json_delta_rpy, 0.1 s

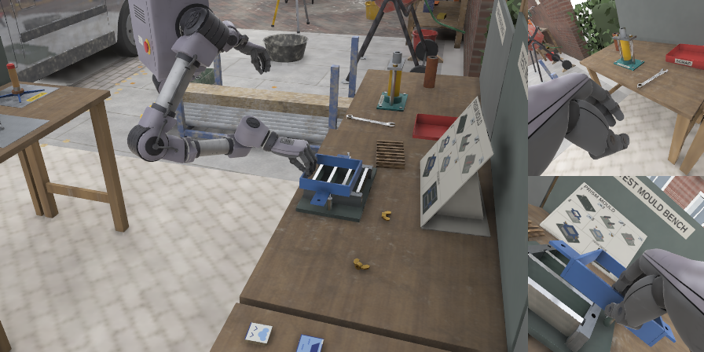R 275 -390 118, 34 -29 -90, 70 -56 45, 1, tips 16 38 124, 21 55 125, 5 53 125, -11 51 122, -30 56 109. L 470 301 211, 17 -34 -93, -95 -32 -5, 20, tips 16 -30 124, 22 -65 125, 5 -64 126, -12 -65 122, -32 -65 109. Base. Camera -444 -1565 890, 38 78 -50, 89 -45 -3

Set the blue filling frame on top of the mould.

{"right": {"grip": 0.00}, "base": {"forward": 15.5, "left": 15.3, "turn_left": -0.1}}
